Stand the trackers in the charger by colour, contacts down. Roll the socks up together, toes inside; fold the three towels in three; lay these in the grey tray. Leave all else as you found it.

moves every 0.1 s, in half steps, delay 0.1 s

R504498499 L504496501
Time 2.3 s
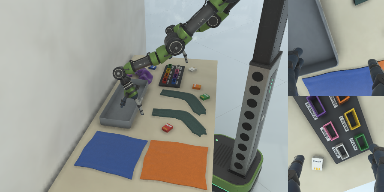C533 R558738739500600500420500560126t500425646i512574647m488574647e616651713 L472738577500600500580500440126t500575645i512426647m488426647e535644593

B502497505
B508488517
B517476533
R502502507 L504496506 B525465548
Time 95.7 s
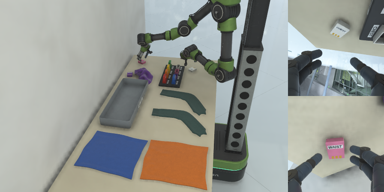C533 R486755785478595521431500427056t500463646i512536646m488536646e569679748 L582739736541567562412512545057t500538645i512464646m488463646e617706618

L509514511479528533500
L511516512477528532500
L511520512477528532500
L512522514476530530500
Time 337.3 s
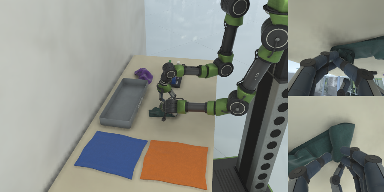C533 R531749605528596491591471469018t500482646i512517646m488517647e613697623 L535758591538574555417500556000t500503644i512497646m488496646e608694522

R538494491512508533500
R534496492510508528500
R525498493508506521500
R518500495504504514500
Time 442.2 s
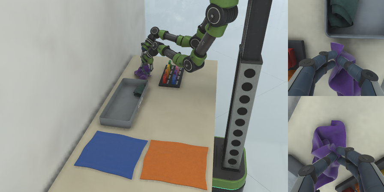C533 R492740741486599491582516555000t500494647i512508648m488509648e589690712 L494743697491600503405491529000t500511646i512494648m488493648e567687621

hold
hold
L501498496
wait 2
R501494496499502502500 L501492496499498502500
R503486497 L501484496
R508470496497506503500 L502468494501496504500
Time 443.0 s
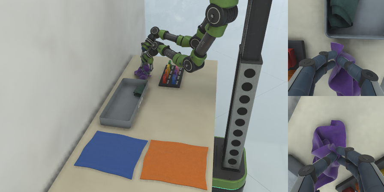C533 R493740741486599491582517555000t500494647i512508648m488509648e589690712 L494743697491600503405491528000t500511646i512494648m488493648e568687620

R509454497496508505500 L502450492500494506500
R514432494496514507500 L504426489501492509500
R519414493495516509500 L503408484503490511500
R521404492494518511500 L502396480504488514500
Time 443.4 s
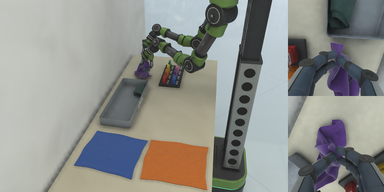C533 R494732741483598490584520550000t500494647i512508648m488509648e592691711 L494734696487599503404487525000t500511646i512494648m488493648e569688620

R521398492494518511500 L503392478504486514500
R521398492494518511500 L504390476502486513500
R521396492494518511500 L504392476502488513500
R522396490494518511500 L502392473502490513500
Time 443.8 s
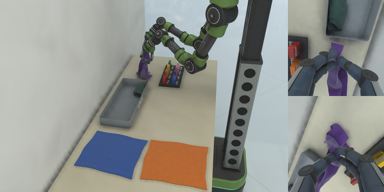C533 R497716740475596489587527540000t500494647i512508648m488508647e596693709 L494717692479598504404479517000t500511646i512494648m488493648e570689619

R521396488495518509500 L501392471502490513500
R522398484497516510500 L502392467501490515500
R521398481497516510500 L502392463501490515500
R520398477497514510500 L501394458501490515500
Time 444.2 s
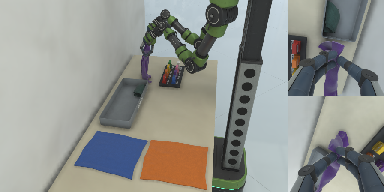C533 R500699738469594489589533531000t500494647i512508647m488508647e597693708 L494699688471596504405471512000t500511646i512494648m488493647e570689619

R519398475497514510500 L500396456500492513500
R519400473497514510500 L499400451500492513500
R519404468498514508500 L498404447501492511500
R517414461498512506500 L498416442499492510500
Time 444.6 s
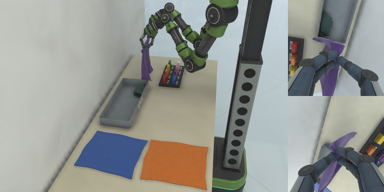C533 R503682734463592491589538523000t500494647i512508647m488508647e596693708 L494682681464593503407464507000t500511646i512494647m488493647e570688621

R514426456498510506500 L498426441499494508500
R512440456499508504500 L498440442500496506500
R509450459499506504500 L496450448501496504500
R508460463499506502500 L496462453499496504500
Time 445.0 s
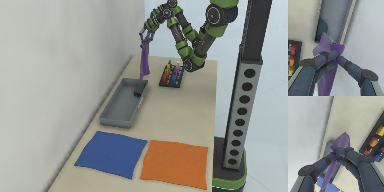C533 R505671728459591492589541517000t500494647i512508647m488508647e594692708 L493670672460591502409460504000t500511646i512494647m488493647e568687621

R506466468 L496468459
R506474475502504501500 L496476465
R506480483 L497480472499498502500
R504486487502502501500 L497486478
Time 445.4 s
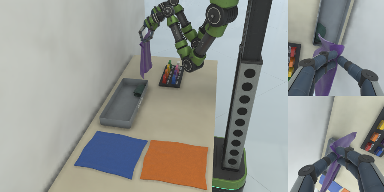C533 R505665722458591492589542515000t500494647i512508647m488508647e591692707 L492665667459591502409459503000t500511646i512494647m488493647e566687621

R502490492 L499490483
hold
hold
hold
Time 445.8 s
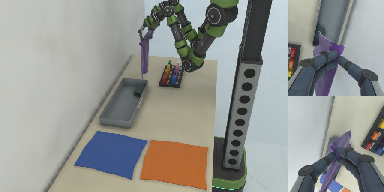C533 R506664720458590493589543515000t500494647i512508647m488508647e590691707 L492664665458591502409458503000t500511646i512494647m488493647e566687620

hold
hold
hold
hold
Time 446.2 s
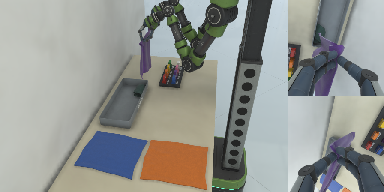C533 R506664720458590493589543515000t500494647i512508647m488508647e590691707 L492664665458591501409458503000t500511646i512494647m488493647e566687620

R503500503
hold
hold
hold
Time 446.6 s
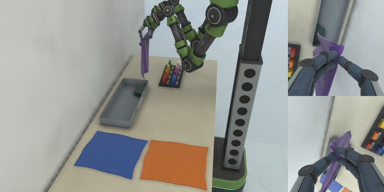C533 R506664720458590493589543515000t500494647i512508647m488508647e590691707 L492664665458591501409458503000t500511646i512494647m488493647e566687620

hold
hold
hold
hold
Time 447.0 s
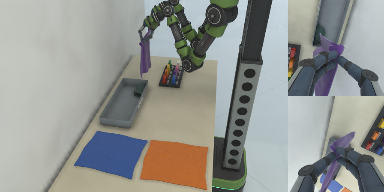C533 R506664720458590493589543515000t500494647i512508647m488508647e590691707 L492664665458591501409458503000t500511646i512494647m488493647e566687620

hold
hold
hold
hold
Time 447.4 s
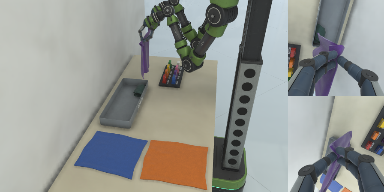C533 R506664720458590493589543515000t500494647i512508647m488508647e590691707 L492664665458591501409458503000t500511646i512494647m488493647e566687620

hold
hold
hold
hold
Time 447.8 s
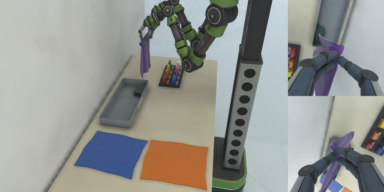C533 R506664720458590493589543515000t500494647i512508647m488508647e590691707 L492664665458591501409458503000t500511646i512494647m488493647e566687620

hold
hold
hold
hold
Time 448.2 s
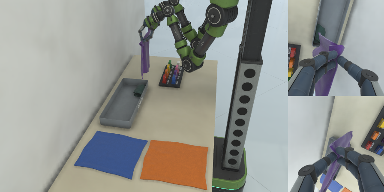C533 R506664720458590493589543515000t500494647i512508647m488508647e590691707 L492664665458591501409458503000t500511646i512494647m488493647e566687620

hold
hold
hold
hold
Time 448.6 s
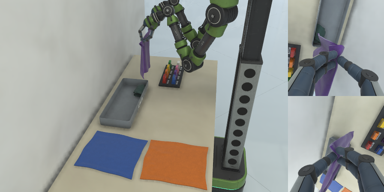C533 R506664720458590493589543515000t500494647i512508647m488508647e590691707 L492664665458591501409458503000t500511646i512494647m488493647e566687620

hold
hold
hold
hold
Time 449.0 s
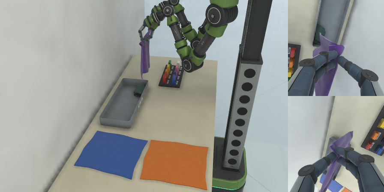C533 R506664720458590493589543515000t500494647i512508647m488508647e590691707 L492664665458591501409458503000t500511646i512494647m488493647e566687620

hold
hold
hold
hold
